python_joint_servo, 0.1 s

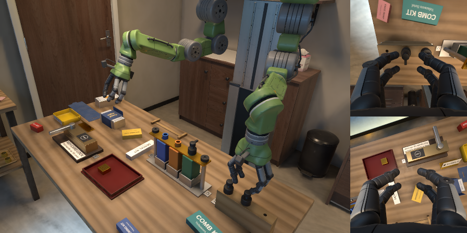R joints 8 -15 88 38 31 -99 127, 620 -273 1061, 46 -6 -88, -24 -97 -6, 37, tips 18 -26 146, 18 26 146, -18 26 146, -18 -26 146. L joints 18 11 77 5 38 -114 109, 564 356 980, -1 0 -100, 0 -100 0, 40, tips 19 28 147, 18 -28 147, -18 -28 147, -18 28 147. Torso joints 801. Base. Camera 1131 599 1496, -63 -62 -47, -71 71 3
right.servo_j([0.143, -0.269, 1.545, 0.655, 0.536, -1.731, 2.214])
right.gripper.move(0.037)
right.move_thumb(0.018, -0.026, 0.146)
right.move_index(0.018, 0.026, 0.146)
right.move_middle(-0.018, 0.026, 0.146)
right.move_ring(-0.018, -0.026, 0.146)
left.servo_j([0.316, 0.197, 1.343, 0.082, 0.657, -1.992, 1.910])
left.gripper.move(0.040)
left.move_thumb(0.019, 0.028, 0.147)
left.move_index(0.018, -0.028, 0.147)
left.move_middle(-0.018, -0.028, 0.147)
left.move_ring(-0.018, 0.028, 0.147)
torso.move(0.801)
base.move(0.000, 0.000, 0.000)

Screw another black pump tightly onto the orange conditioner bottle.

right.servo_j([0.143, -0.270, 1.545, 0.655, 0.536, -1.731, 2.213])
right.move_index(0.018, 0.027, 0.146)
left.servo_j([0.335, 0.201, 1.333, 0.084, 0.652, -1.978, 1.914])
